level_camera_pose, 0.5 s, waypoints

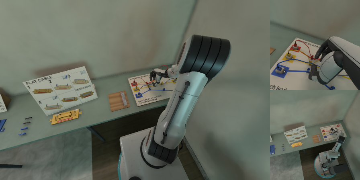R 154 674 620, -33 94 -6, -21 -1 98, 13, tips 24 42 154, 25 91 157, 9 62 105, -14 57 94, -30 55 84. Base. Camera 1580, 0 78 62, 100 0 0
R538669405467594494479499598013t500500500i500500500m500500500r500500500l500500500 B500500500

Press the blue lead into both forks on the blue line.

R537671405466594494481499598014t500501500i500499499
